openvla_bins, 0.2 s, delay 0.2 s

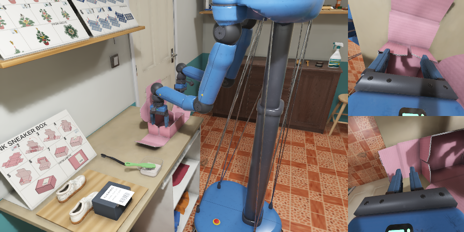R 46 -107 1698, -2 95 30, -45 26 -85, 22. L -86 46 1480, 4 89 45, -91 -16 39, 81. Base. Camera 807, -3 -89 -46

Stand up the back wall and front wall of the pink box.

144 131 164 103 125 142 0 128 128 128 128 128 128 220 128 128 128
